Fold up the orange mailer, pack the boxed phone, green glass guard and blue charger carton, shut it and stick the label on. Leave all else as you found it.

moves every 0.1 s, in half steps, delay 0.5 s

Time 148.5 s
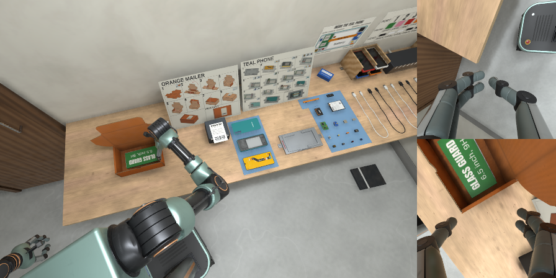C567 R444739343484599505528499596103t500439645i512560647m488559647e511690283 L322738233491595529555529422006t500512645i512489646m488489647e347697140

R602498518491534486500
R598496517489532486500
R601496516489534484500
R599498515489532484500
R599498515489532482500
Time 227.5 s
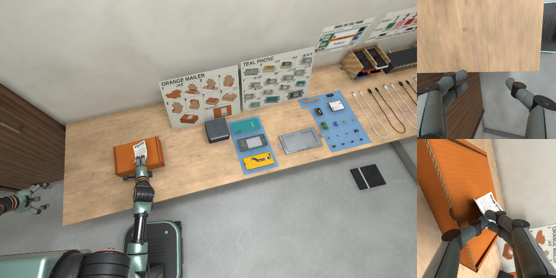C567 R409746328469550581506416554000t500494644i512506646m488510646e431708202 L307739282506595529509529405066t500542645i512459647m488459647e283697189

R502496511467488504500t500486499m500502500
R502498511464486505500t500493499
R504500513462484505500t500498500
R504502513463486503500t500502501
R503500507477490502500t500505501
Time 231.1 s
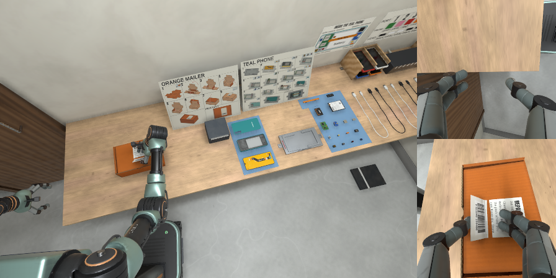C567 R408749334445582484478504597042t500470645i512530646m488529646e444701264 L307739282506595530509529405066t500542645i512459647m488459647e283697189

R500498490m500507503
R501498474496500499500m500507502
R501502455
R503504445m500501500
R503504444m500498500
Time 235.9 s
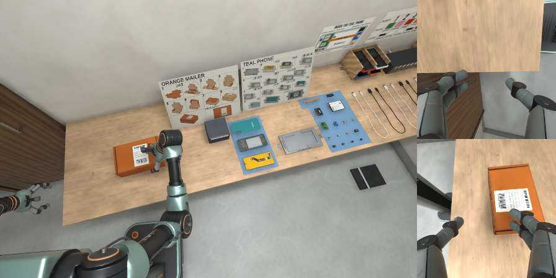C567 R432728317445583487478500598079t500451646i512547646m488548646e475700247 L307739282506595529509529405066t500542645i512459647m488459647e283697189

hold
hold
hold
hold
hold
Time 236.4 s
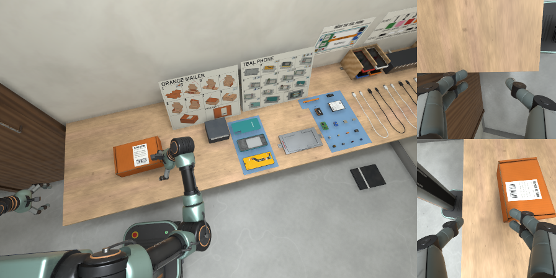C567 R439727312445582487478501598079t500451646i512547646m488548646e483697243 L307739282506595529509529405066t500542645i512459647m488459647e283697189

hold
hold
hold
hold
hold
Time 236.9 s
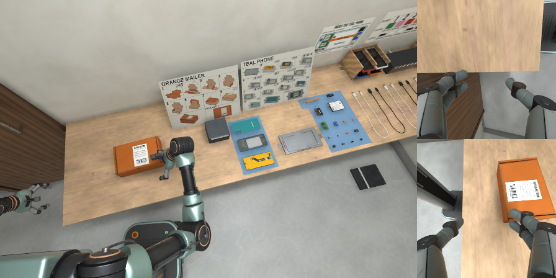C567 R439727312445582487478501598079t500451646i512547646m488548646e483697243 L307739282506595530509529405066t500542645i512459647m488459647e283697189

hold
hold
hold
hold
hold
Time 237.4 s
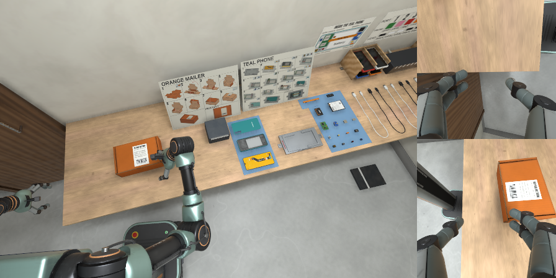C567 R439727312445582487478501598079t500451646i512547646m488548646e483697243 L307739282506595529509529405066t500542645i512459647m488459647e283697189

hold
hold
hold
hold
hold
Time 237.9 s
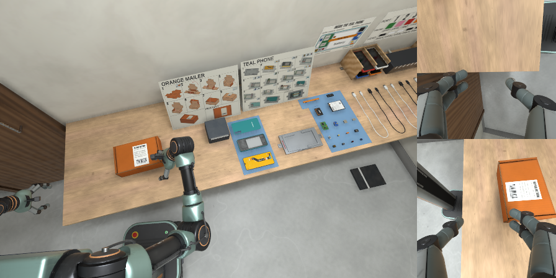C567 R439727312445582487478501598079t500451646i512547646m488548646e483697243 L307739282506595529509529405066t500542645i512459647m488459647e283697189

done
